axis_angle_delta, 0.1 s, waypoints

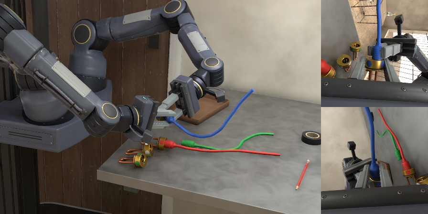R 477 -273 950, 53 81 -25, -21 -15 -96, 20. L 457 -253 944, -42 -84 -35, -21 -29 93, 37. Camera 780 -1534 1527, -23 89 -39, 96 27 4

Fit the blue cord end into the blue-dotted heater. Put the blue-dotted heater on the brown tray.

right position: 0.1 0.0 0.0; rotation: -0.14 -0.43 -0.89 0.3; gripper: 3.1
left position: -0.1 0.1 0.0; rotation: 0.79 -0.18 -0.58 0.5; gripper: 0.0
